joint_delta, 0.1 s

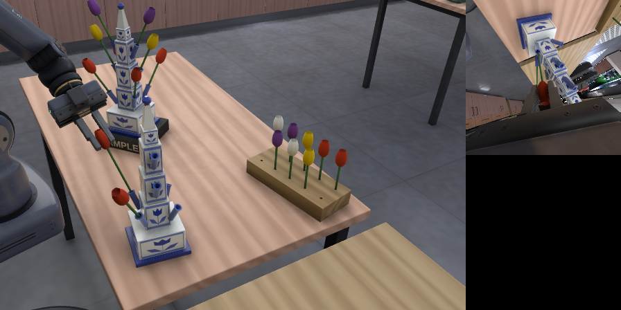R joints -14 4 135 -57 69 151, 257 -130 241, 5 -80 -60, 97 -9 20, 21. Torso joints 527. Base. Camera -129 -887 759, 59 58 -56, 72 -70 3

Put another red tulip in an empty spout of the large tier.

R519528507477471525499 B500500500
